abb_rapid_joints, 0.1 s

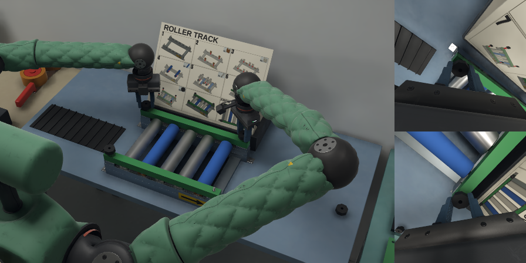R joints 120 46 -127 103 -73 72 85, 786 -278 117, 0 0 -100, 61 80 0, 34. L joints 97 36 -95 102 -85 88 -89, 783 98 117, 0 0 -100, 44 -90 0, 34. Torso joints 592. Base. Camera -390 -682 1322, 65 32 -69, 43 -90 -1
T_ROB_R: MoveAbsJ [120.3,45.6,-126.9,103.1,-72.7,72.0,85.4], vmax, fine, tool0;
T_ROB_R: g_MoveTo 34.2;
T_ROB_L: MoveAbsJ [97.1,36.5,-95.0,101.5,-85.2,87.8,-89.2], vmax, fine, tool0;
T_ROB_L: g_MoveTo 34.1;
Set_torso [592.4];
Set_base [0.0,0.0,0.0];

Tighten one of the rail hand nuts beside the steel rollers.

T_ROB_R: MoveAbsJ [122.1,44.5,-129.8,103.0,-71.1,70.1,112.7], vmax, fine, tool0;
T_ROB_R: g_MoveTo 0.2;
T_ROB_L: MoveAbsJ [96.3,36.6,-94.0,101.4,-85.2,88.3,-116.2], vmax, fine, tool0;
T_ROB_L: g_MoveTo 0.0;
Set_torso [593.4];
